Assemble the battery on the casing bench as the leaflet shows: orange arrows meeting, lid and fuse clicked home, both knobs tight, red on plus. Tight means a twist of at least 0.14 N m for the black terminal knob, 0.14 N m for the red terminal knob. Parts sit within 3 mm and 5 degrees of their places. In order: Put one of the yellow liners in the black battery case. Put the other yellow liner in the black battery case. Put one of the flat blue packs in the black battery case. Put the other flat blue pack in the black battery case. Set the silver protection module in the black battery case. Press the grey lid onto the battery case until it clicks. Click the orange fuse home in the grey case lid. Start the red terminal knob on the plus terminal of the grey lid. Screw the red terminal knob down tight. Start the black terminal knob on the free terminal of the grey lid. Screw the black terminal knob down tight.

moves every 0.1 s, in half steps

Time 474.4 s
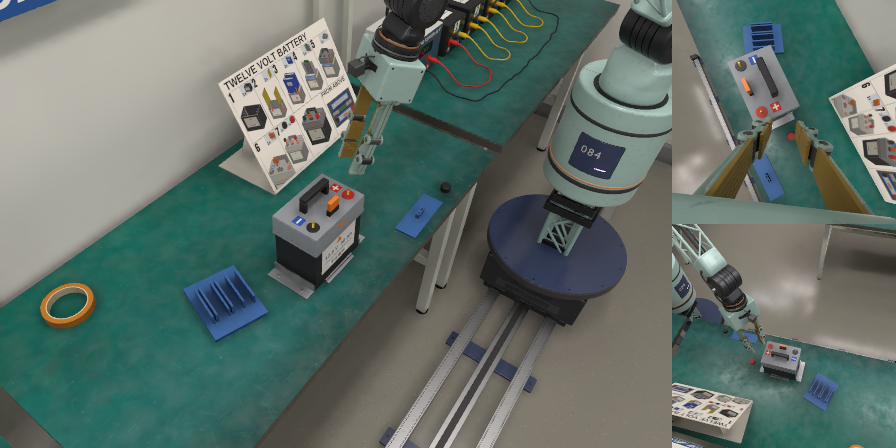C546 R515680472475596490460499592046e620527524

R508530540505452488500
R506538540507446486500
R508548537511440487500
R506562530513434487500
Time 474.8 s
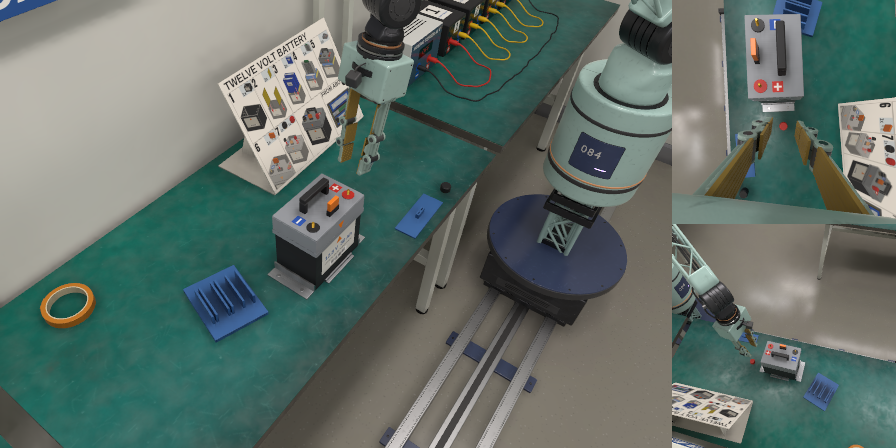C546 R517689480489599489427499568046e612531528

R507574520515430489500
R503580510517426491500
R504582502516430493500
R504578502514444495500
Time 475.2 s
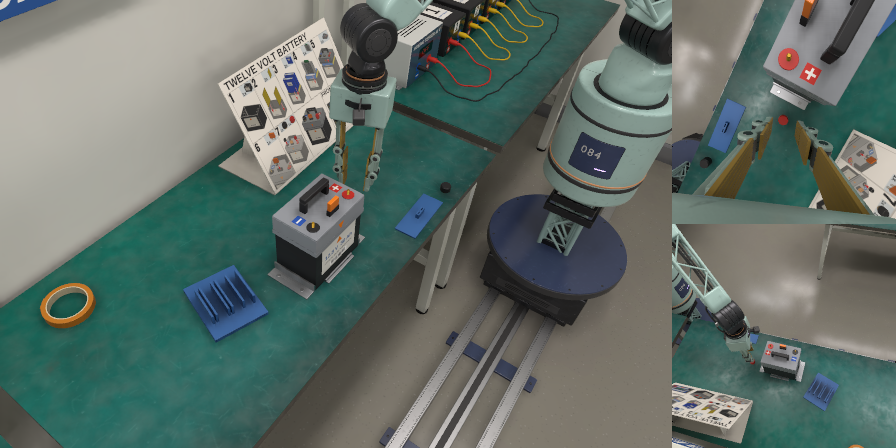C546 R518705482500600497403501523046e601543523

R504564504510464499500
R502542502504480500500
R500522500502492502500
hold
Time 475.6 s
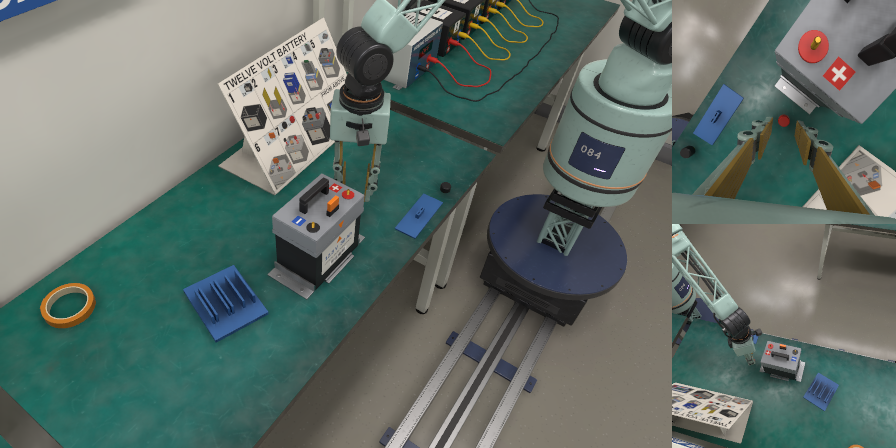C546 R518713482500600500401500510046e597550520

R500500500
hold
R500500500
R502510500
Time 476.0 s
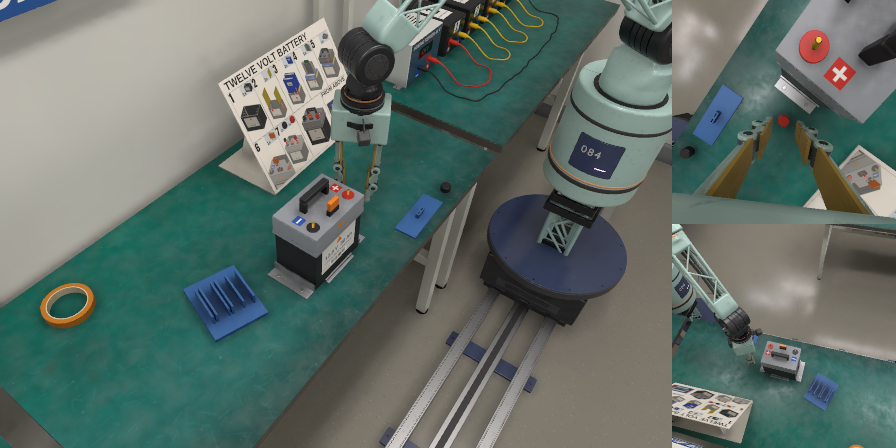C546 R518713482500600500401500510046e597550520

R502526500
R502542502
R500552500
R500548500
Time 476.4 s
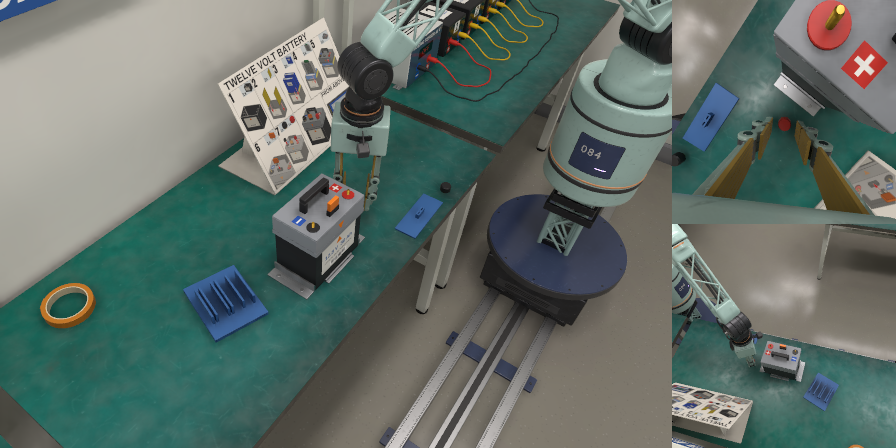C546 R518722482500600500401500511046e594554518

R498536498
R500516500
R500506500
hold
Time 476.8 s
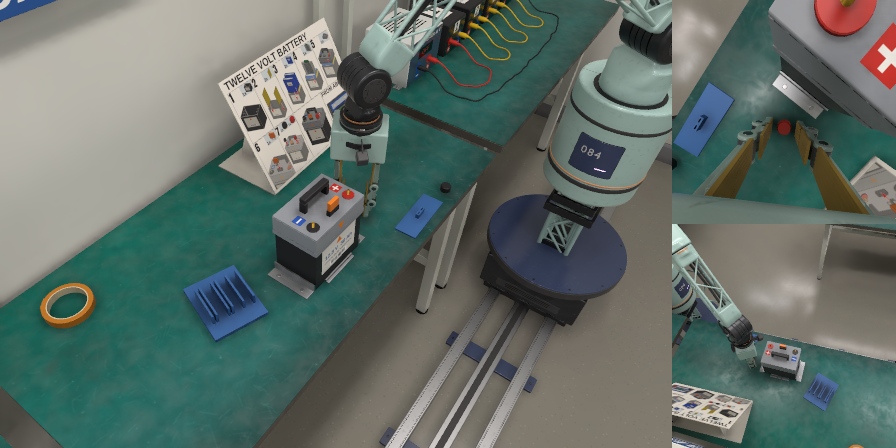C546 R518726482500600500401500511046e592557517

R500500500500500500476
hold
hold
hold
hold
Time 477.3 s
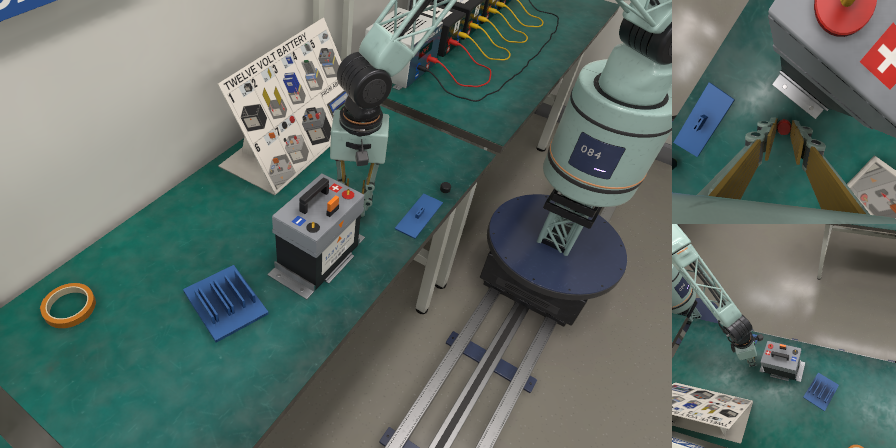C546 R518726482500600500401500511026e592557517

hold
hold
hold
R498476500500498500500
R498448500498492502500
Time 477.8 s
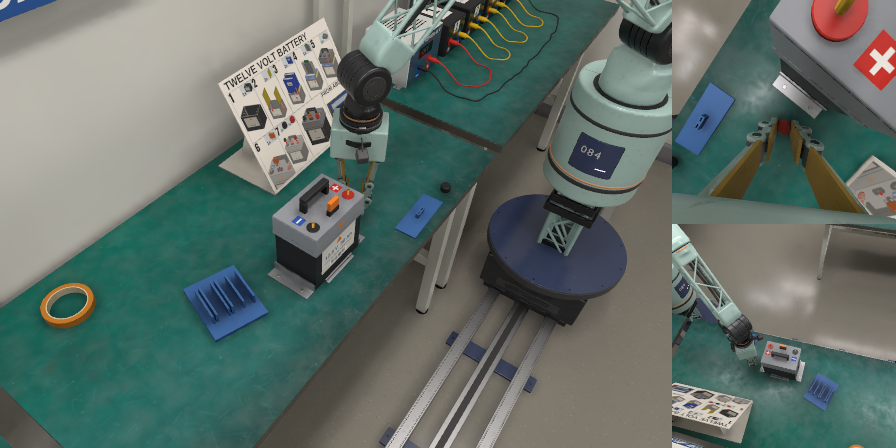C546 R518723482500600500400500509026e593556518

R498420500500468502500
R498412498500444500500
R498412496502428498500
R498418496502420498500
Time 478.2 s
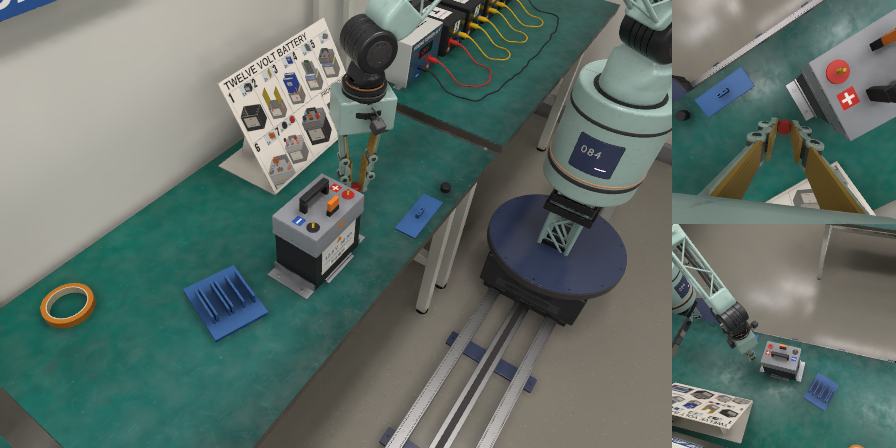C546 R517705482499600499405499467026e600546521

R497422486500418498500
R495424478500418498500
R492426465502416500500
R490430455502414500500
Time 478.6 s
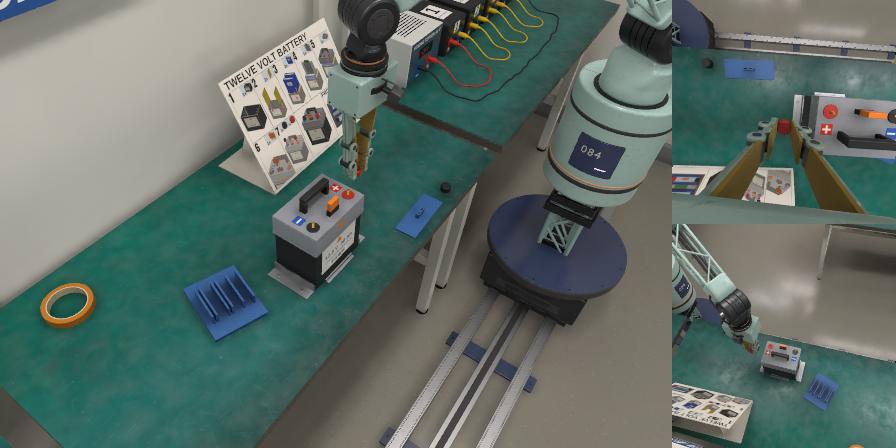C546 R516689476499600500442499419026e605541521

R487438445500414500500
R485444439500414500500
R487452439500418500500
R487462439500426500500
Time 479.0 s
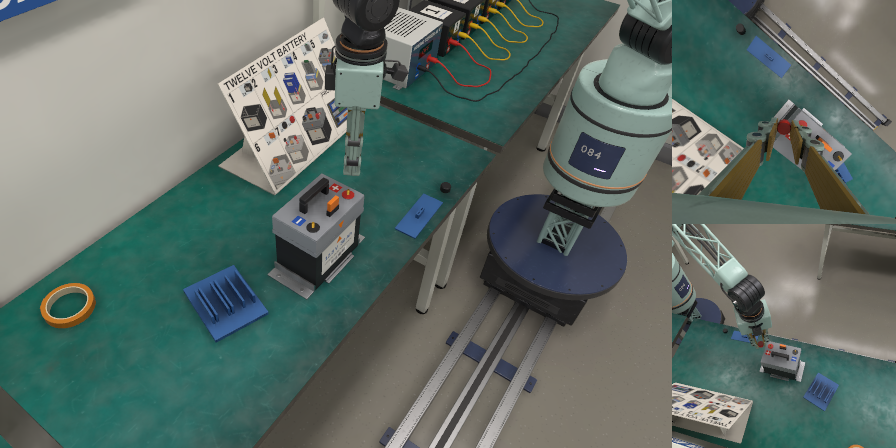C546 R514677464500600500499500400026e607541516

R489486443498440500500
R491504451498456500500
R496520470498474500500
R499524486498488500500
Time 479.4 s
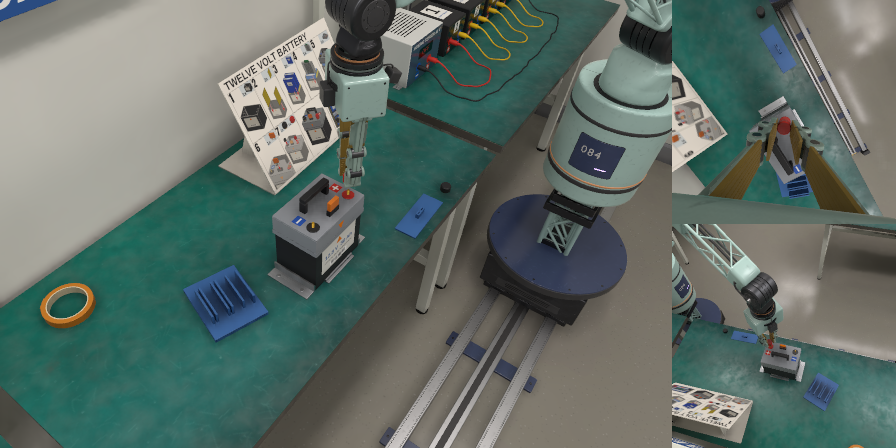C546 R512678456501600500528500404026e605546511

R500518496498496500500
R500506500
R500500500500500500500
R500500500
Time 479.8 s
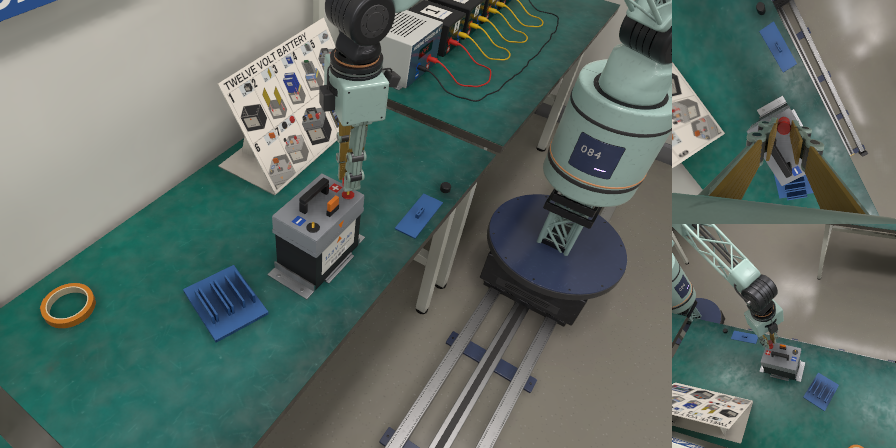C546 R512679455501600500529500404026e605547511

R500502500
R500506500
R500512500
R500516500
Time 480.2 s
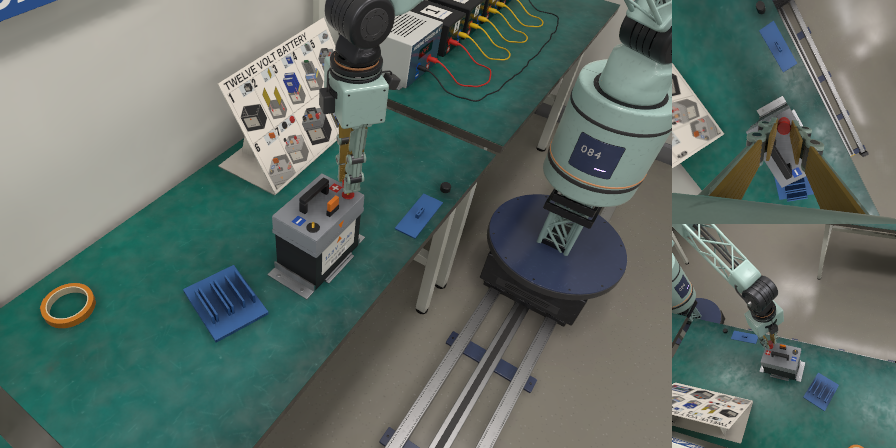C546 R512681455501600500529500404026e604547510

R500520500
R500518500500500502500
R500516500
hold
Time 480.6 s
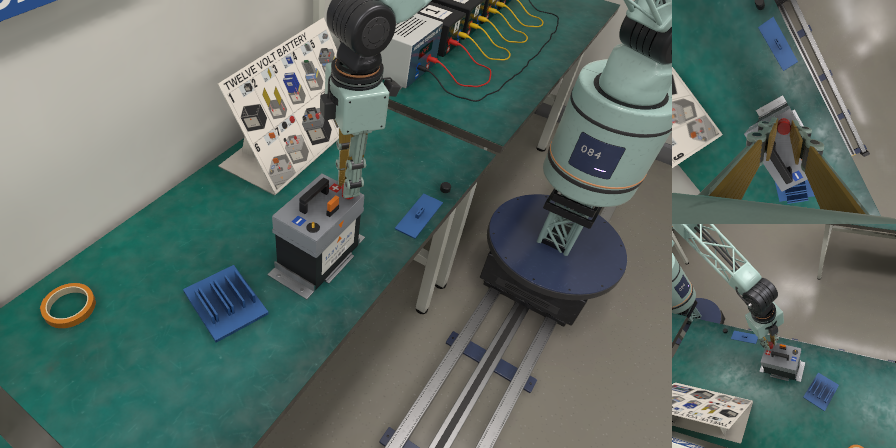C546 R512684455499600500529500404026e604548510

hold
R500506500500534498500
R500506500500568500500
R500506500500582500500
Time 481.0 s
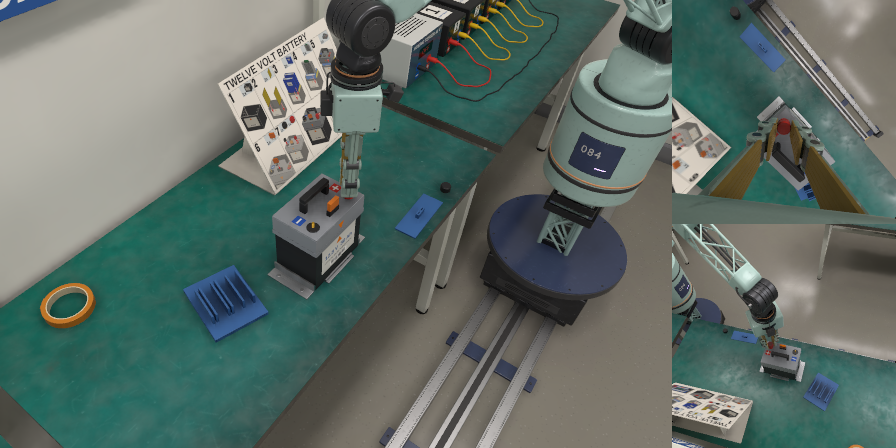C546 R512684455500600500498500400026e604548510

R500506500500584500500
R500506500500584498500
R500506500500584500500
R500506500500584500500
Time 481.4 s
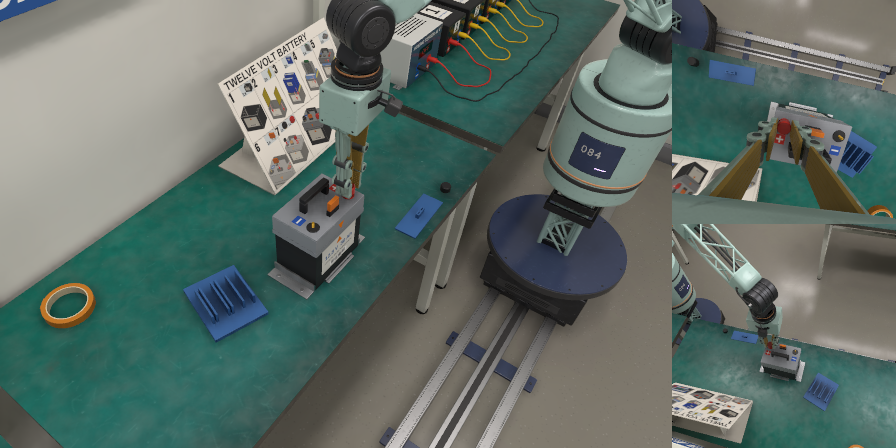C546 R512684455500600500441500419026e604548510

R500506500500586500500
R500506500500586500500
R500506500500584500500
R500506500500584500500
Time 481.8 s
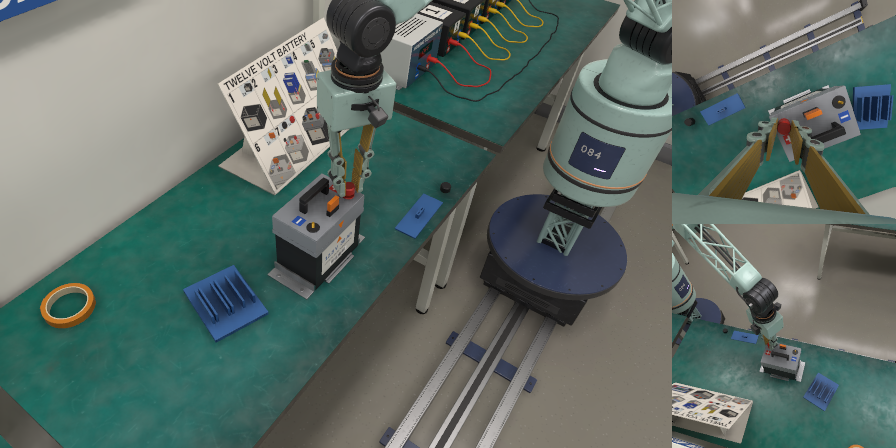C546 R512684455500600500405500468026e604548510

R498506500500584500500
R498506500500584500500
R498506500498584500500
R500506500498584500500
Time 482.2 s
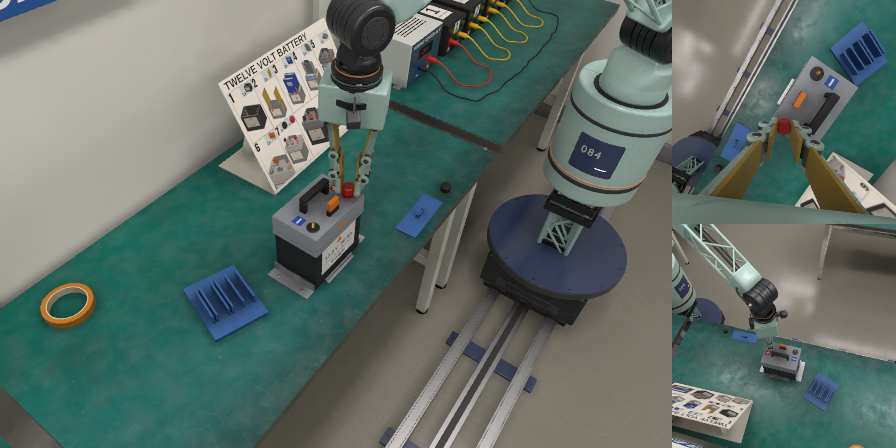C546 R512684456500600500404500529026e604548510

R498506500500586500500
R498506500500586500500
R498506500500584500500
R498506500500584500500
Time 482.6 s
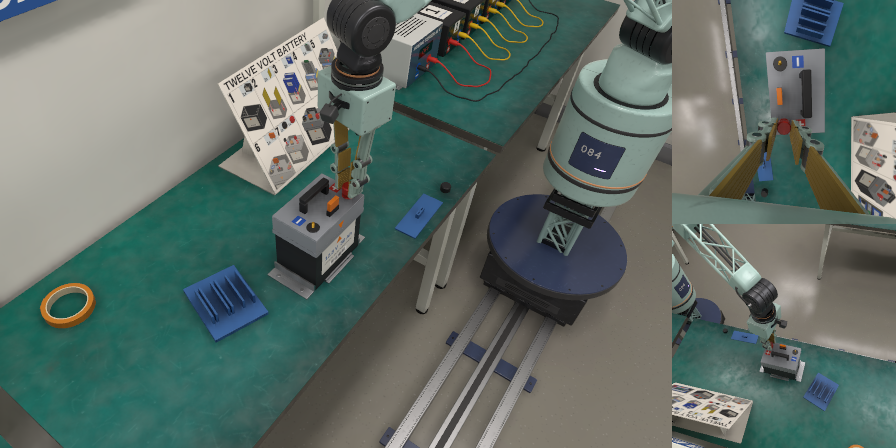C546 R512684455500600500439500579026e604548510

R498506500500584500500
R498506500500584500500
R498506500500584500500
R498506500500584500500
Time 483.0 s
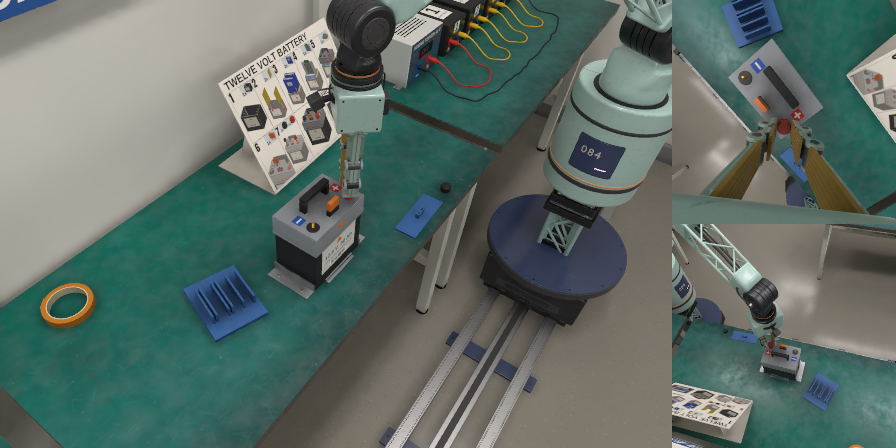C546 R512684455500600500495500600026e604548510

R498506500500584500500
R498506500500586500500
R498506500500584500500
R498506500500584500500
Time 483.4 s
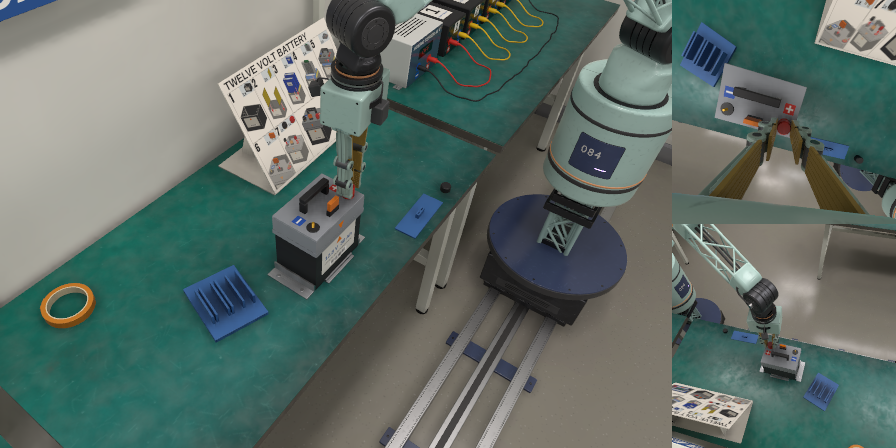C546 R512684455500600500554500584026e604548510

R498506502500584500500
R498506502500584500500
R498504502500584500500
R498504500500586500500
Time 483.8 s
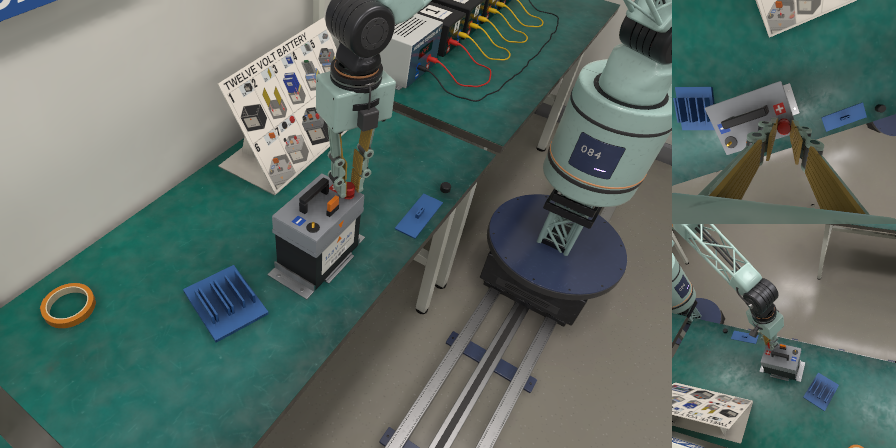C546 R512684455500600500592500538026e604548510

R500504500500586500500
R500504500500584500500
R500504502500584500500
R498504502500584500500
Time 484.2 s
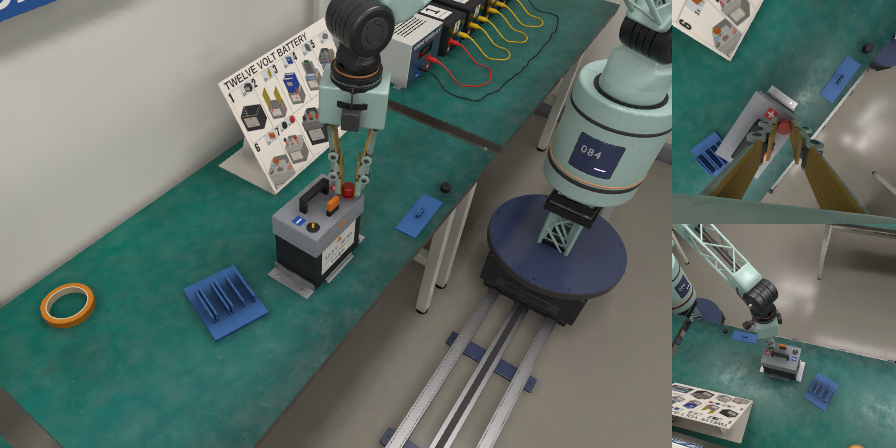C546 R512684455500600500597500477026e604548510

R500504502500584500500
R500504500500584500500
R500504500500572500500
R500504500500540500500
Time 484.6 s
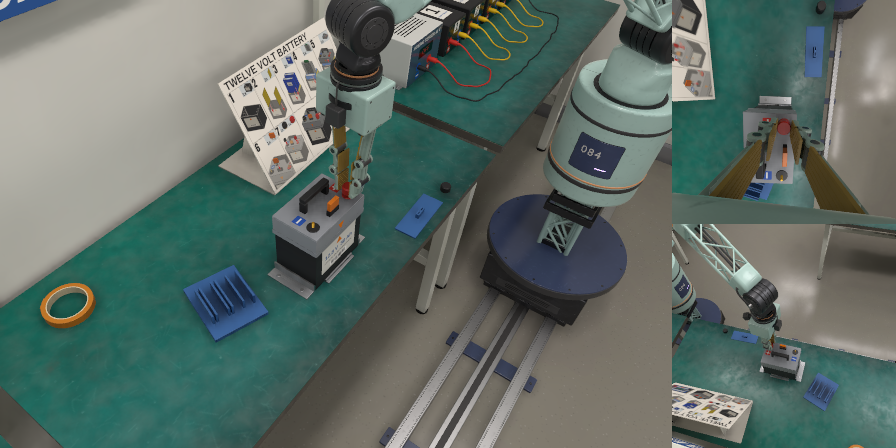C546 R512684455500600500572500431026e604548510

R500504502500514500500
hold
hold
R500500500
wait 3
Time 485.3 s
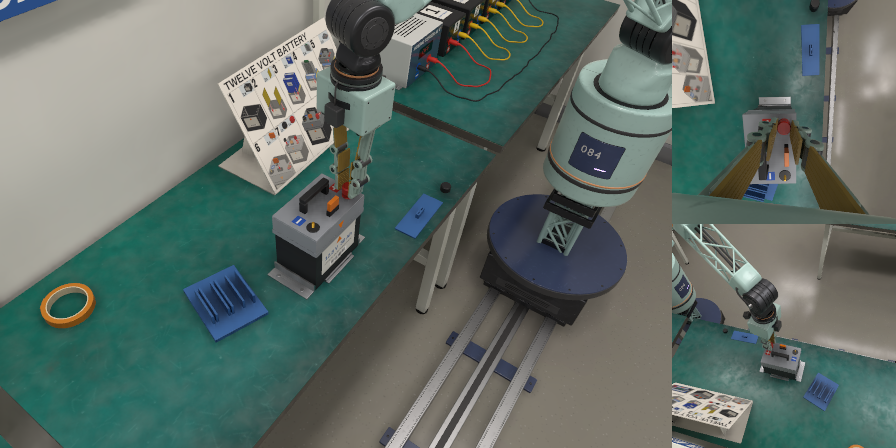C546 R512684455500600500570500429026e604548510

R500502500500466500510
R500504500500432500509
R500504500500416500500
R500502500500416500500
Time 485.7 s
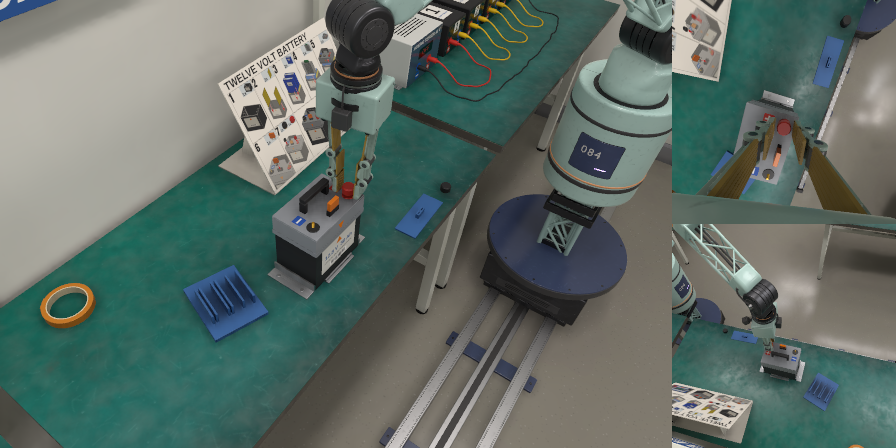C546 R512685455500600500592500462035e603548510

R500500500500416500500
R500500500500418500500
R498500500500418500500
R500500500500416500500
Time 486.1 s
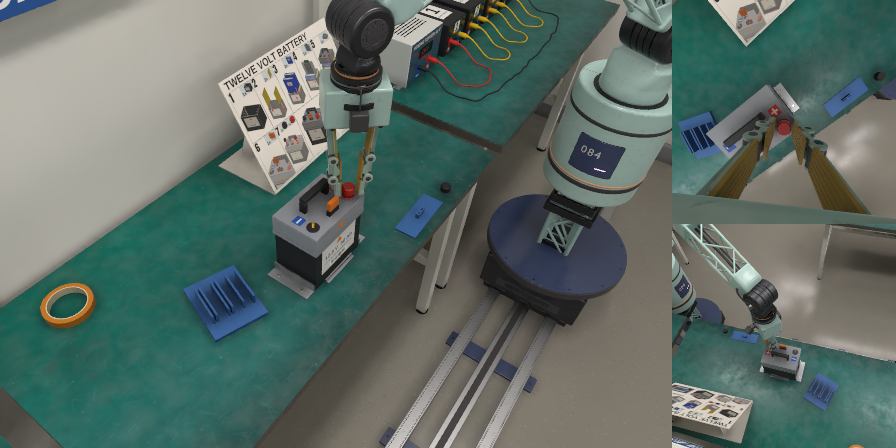C546 R512684455500600500598500522035e603548510

R500500500500416500500
R500500500500416500500
R500498500500416500500
R500500500500416500500
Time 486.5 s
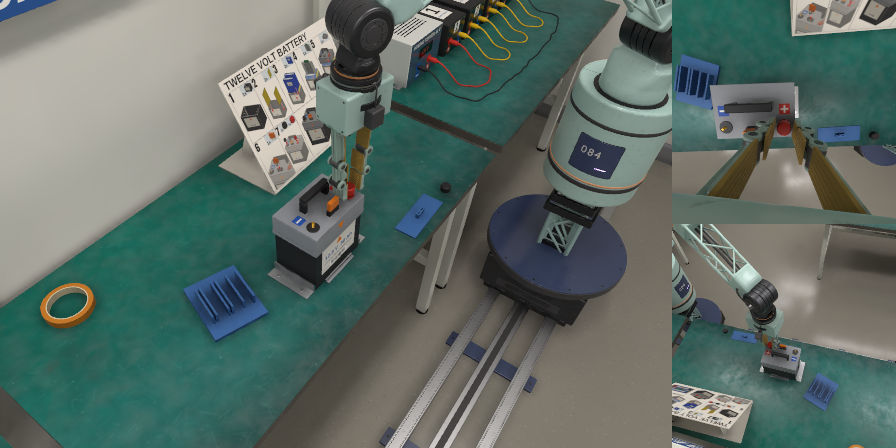C546 R512684455500600500567500575035e603548510

R500500500500418500500
R500500500500418500500
R500500500500418500500
R500500500500416500500
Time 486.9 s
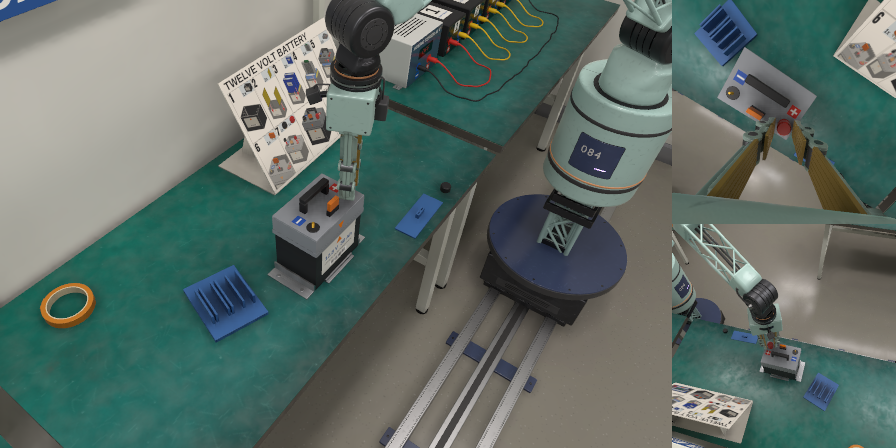C546 R512684455500600500512500599035e603548510

R500500500500416500500
R500500500500416500500
R500500500500418500500
R500500500500418500500
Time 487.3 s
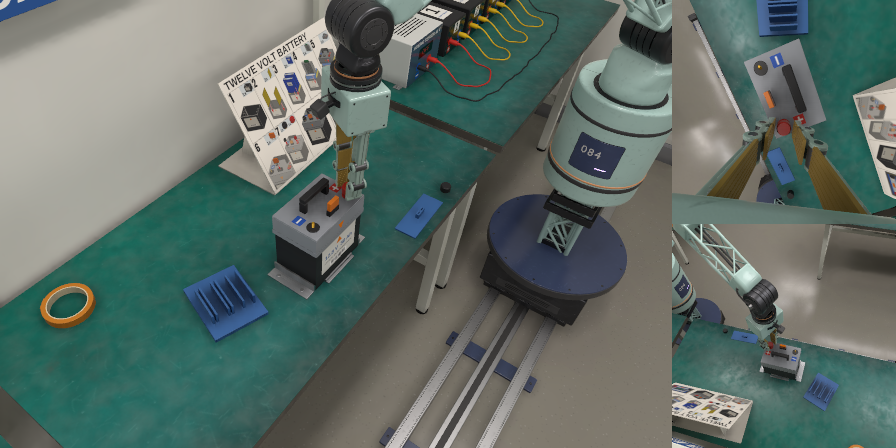C546 R512684455500600500452500588035e603549510

R500500500500416500500
R500500500500416500500
R500500500500416500500
R500500500500418500500
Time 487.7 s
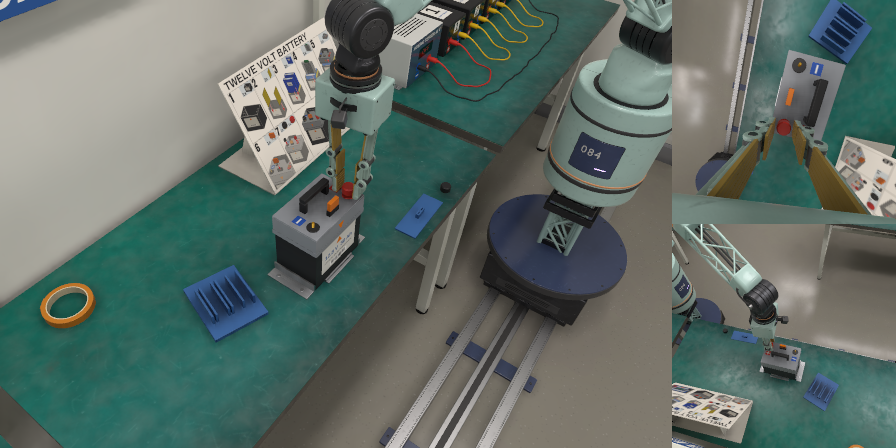C546 R512684455500600500410500543035e603549510

R500498500500418500500
R500500500500416500500
R500500500500416500500
R500500500500418500500
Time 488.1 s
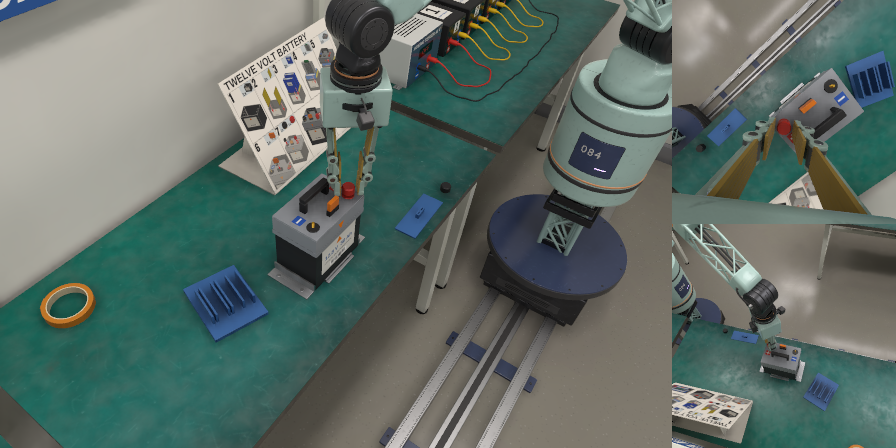C546 R512684456500600500401500483035e603549510

R500500500500418500500
R500500500500416500500
R500500500500416500500
R500500500500418500500
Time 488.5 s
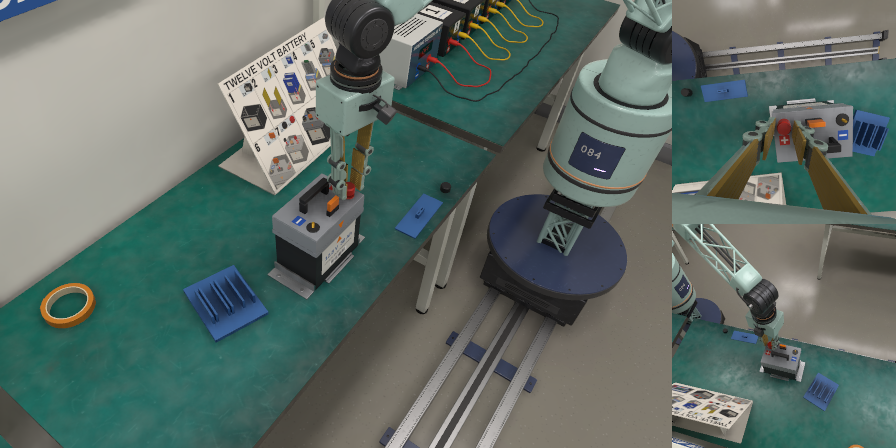C546 R512684455500600500429500429035e603549510

R500500500500418500500
R500500500500416500500
R500500500500436500487
R500500500500500500500
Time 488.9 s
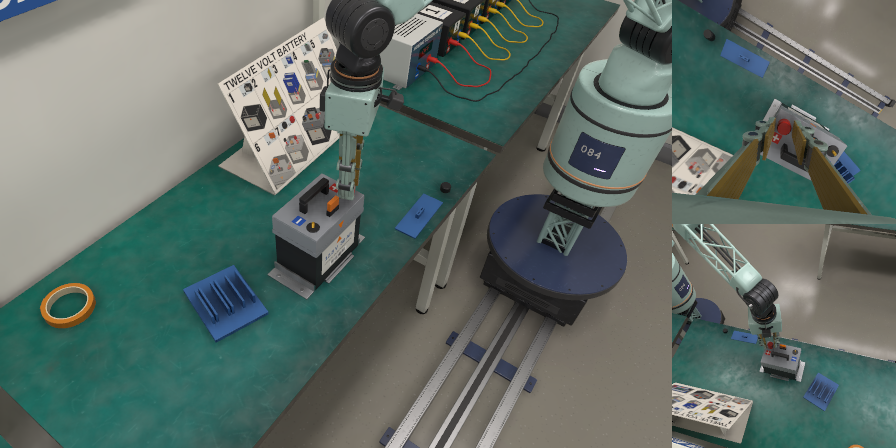C546 R512684456500600500478500402035e604548510

R500500500500556500500
R500500500500582500500
R500500500500584500500
R500498500500584500500
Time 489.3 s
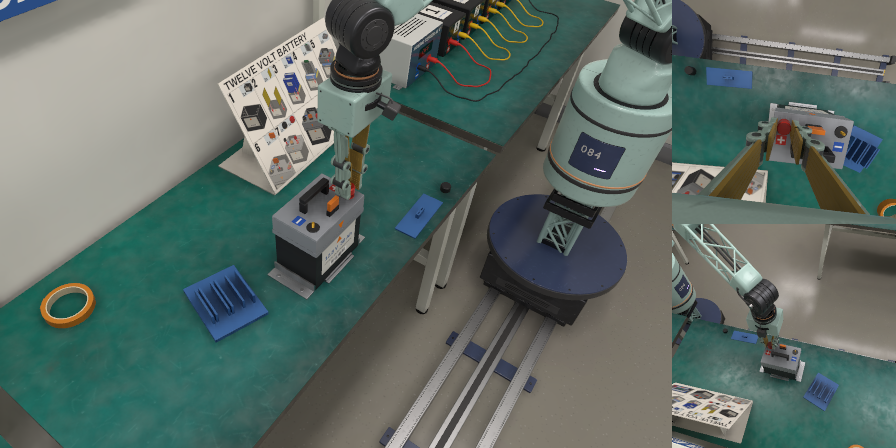C546 R512684455500600500434500425027e603549509

R500498500500584500500
R500498500500584500500
R500498500500584500500
R500498500500582500500
